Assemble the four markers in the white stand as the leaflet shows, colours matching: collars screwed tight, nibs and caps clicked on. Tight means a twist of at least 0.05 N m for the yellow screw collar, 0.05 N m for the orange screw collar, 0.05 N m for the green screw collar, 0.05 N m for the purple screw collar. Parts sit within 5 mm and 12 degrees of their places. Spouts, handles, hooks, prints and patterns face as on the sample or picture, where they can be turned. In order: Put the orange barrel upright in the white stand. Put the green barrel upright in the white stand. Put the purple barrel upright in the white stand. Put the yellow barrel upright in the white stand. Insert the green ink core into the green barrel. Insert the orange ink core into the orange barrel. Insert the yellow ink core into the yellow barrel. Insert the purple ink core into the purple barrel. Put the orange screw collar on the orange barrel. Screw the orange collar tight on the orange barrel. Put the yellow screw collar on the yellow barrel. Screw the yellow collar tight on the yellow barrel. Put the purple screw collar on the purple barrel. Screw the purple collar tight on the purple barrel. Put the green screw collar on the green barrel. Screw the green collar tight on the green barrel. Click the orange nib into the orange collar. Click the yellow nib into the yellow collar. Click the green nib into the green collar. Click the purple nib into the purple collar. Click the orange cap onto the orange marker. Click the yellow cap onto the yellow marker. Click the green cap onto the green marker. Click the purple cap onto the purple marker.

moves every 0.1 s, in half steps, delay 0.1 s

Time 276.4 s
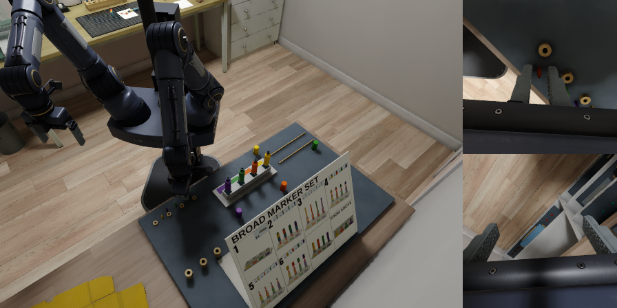C551 R369663394500600500600500491110e352587468 L462713375501600500490501401020e457596426

hold
L501498502499500502480
hold
L501498502500498500500
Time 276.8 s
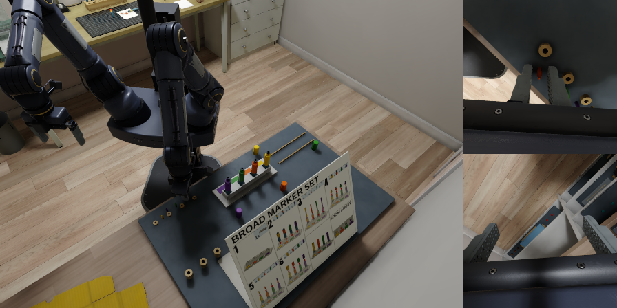C551 R369663394500600500600500491110e352587468 L462713375500600500490500401014e458596427

hold
hold
L502500501
hold
hold
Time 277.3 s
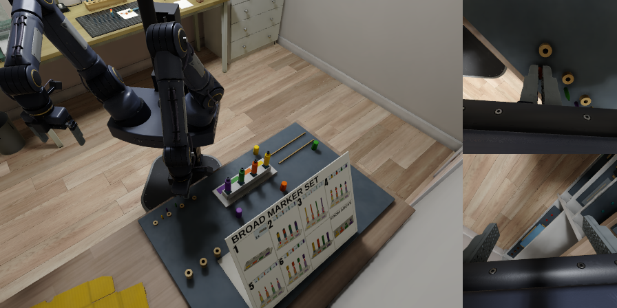C551 R369663394500600500600500491110e352587468 L462713375500600500491500400005e457596427

L501478502
L505454503
L514428506e517472545
L528416511500498500500e526468553
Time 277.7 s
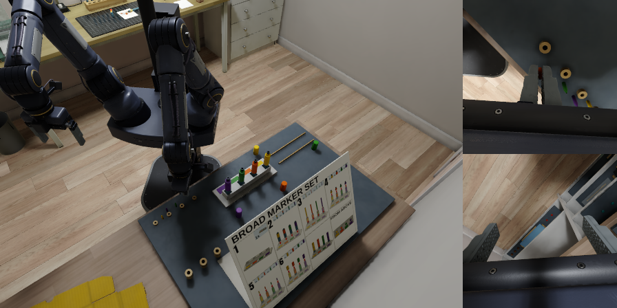C551 R369663394500600500600500491110e352587468 L463705375500600500491500400005e459592432

L549416517500494500500
L567430524500492500500
L583444528500490500500
L592456529502490499500
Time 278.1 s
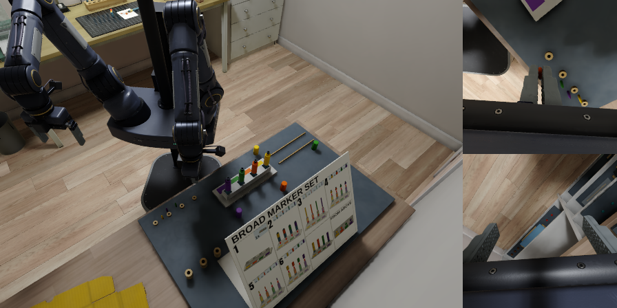C551 R369663394500600500600500491110e352587468 L474691378500600499495499400005e467587441

L596464530502490499500e552490537
L597466532499490498500e551492537
L593466533499490498500
L595466533500488500500
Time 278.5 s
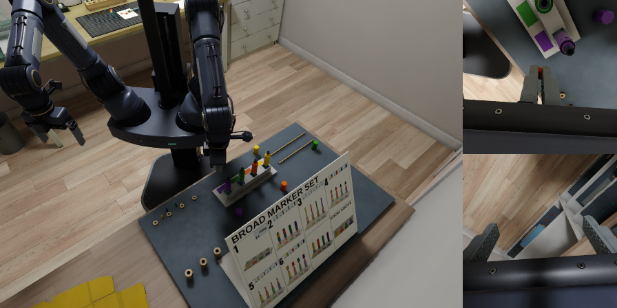C551 R369663394500600500600500491110e352587468 L496682385500600500503500400005e483584452

L594468531500488500500
L594470531501490498500e554506536
L590474530501490498500e546508530
L579486527500492500500e527504515
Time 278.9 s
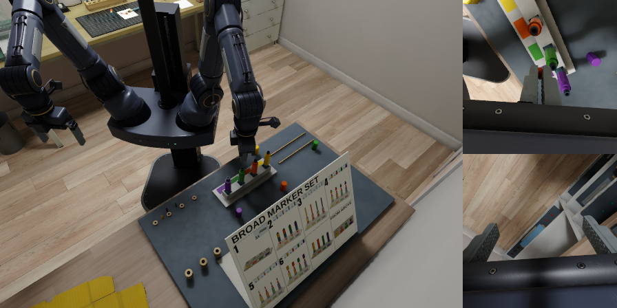C551 R369663394500600500600500491110e352587468 L516676391500600500511500401005e496586460

L551506518500494500500e510502499
L522524510e494500485
L505520503e489500484
Le494498493
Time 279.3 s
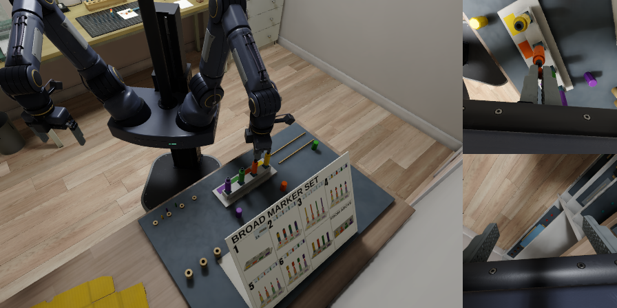C551 R369663393500600500600500491110e352587468 L523679393500600500514500401005e496586458

hold
hold
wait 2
L499500502
hold
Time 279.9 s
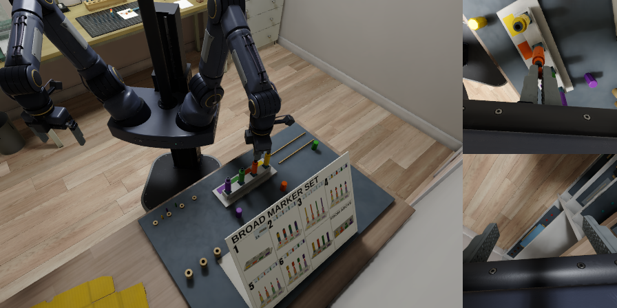C551 R369663394500600500600500491110e352587468 L523679393500600500514500401005e496586458

hold
L499498502
hold
hold
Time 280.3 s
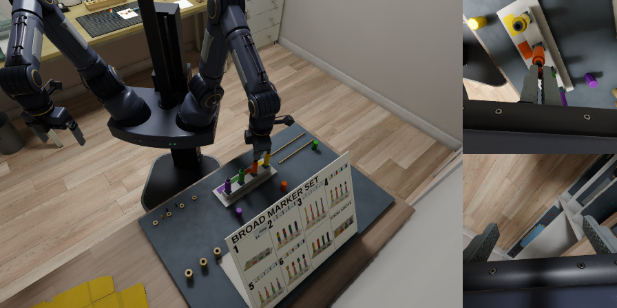C551 R369663394500600500600500491110e352587468 L523679393500600500514500401005e496586458

L499500502
L499502504
L499506504
L499506502
L497506503
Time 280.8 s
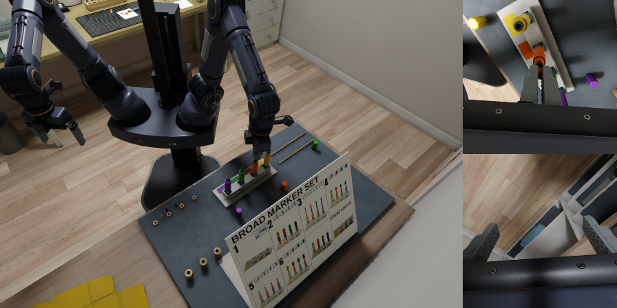C551 R369663394500600500600500491110e352587468 L523681393500600500514500401005e496586457

L497506503
L499506502
L501504502
L501504502
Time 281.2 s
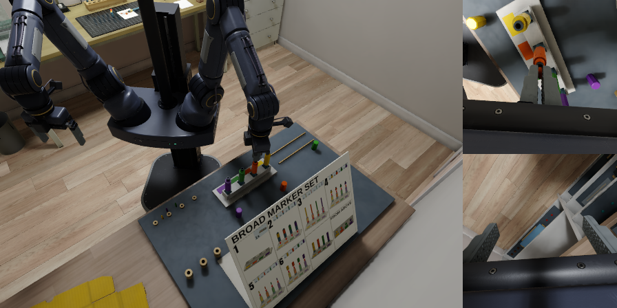C551 R369663394500600500600500491110e352587468 L522682393500600500514500401005e495586457

L499506502
L499508502
L499508502
L501508502
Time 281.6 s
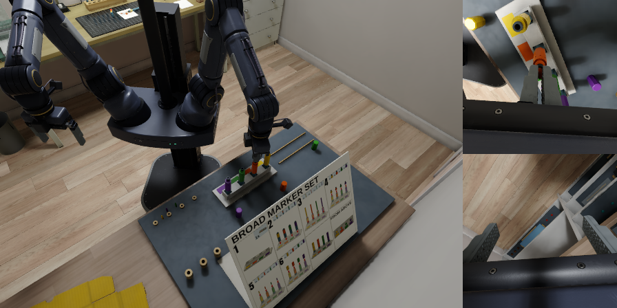C551 R369663394500600500600500491110e352587468 L522684393500600500514500401005e494586455

L501508502
L499510502
L501500502
hold
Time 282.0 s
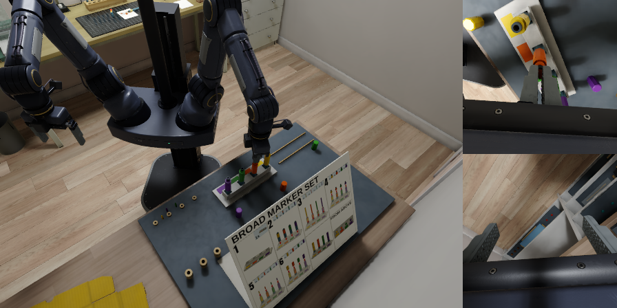C551 R369663394500600500600500491110e352587468 L522684393500600500514500401005e494586454

L501500502
hold
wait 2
L499500502500500500512
hold
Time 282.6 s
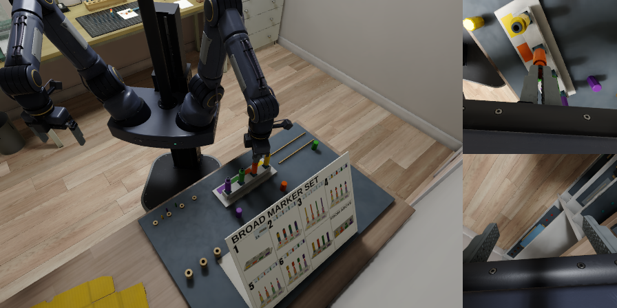C551 R369663394500600500600500491110e352587468 L522684393500600500514500401005e494586454

hold
hold
L501496502
L501478504
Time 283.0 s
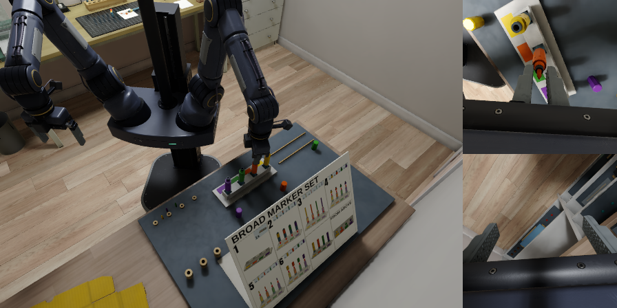C551 R369663393500600500600500491110e352587468 L522684393500600500514500401017e494586454

L499452502e531502543
L479438492500498500500e505498532
L454438478500494500500e466492506
L427468465499492498500e448490480
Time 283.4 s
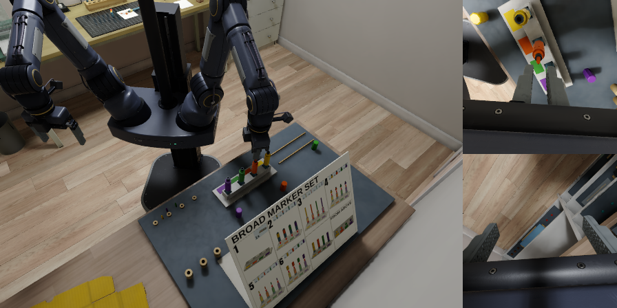C551 R370663394500600500600500491110e352587468 L518673391500600500516500401017e494585460

L410506455500490500500
L405536453500490500500
L402542449500490500500
L400540450500490500500
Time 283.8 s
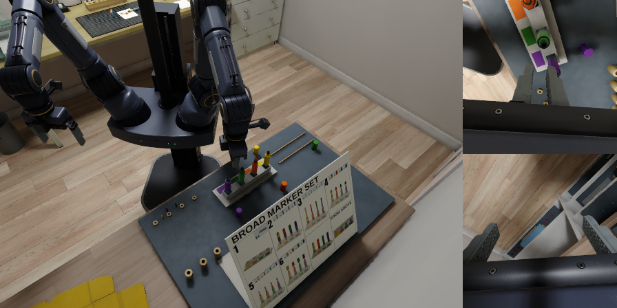C551 R369663393500600500600500491110e352587468 L499678381501600500523500403017e480585449

L402538451499490502500e425516443
L404538451499490502500
L402538449498490501500
L404538449498490501500
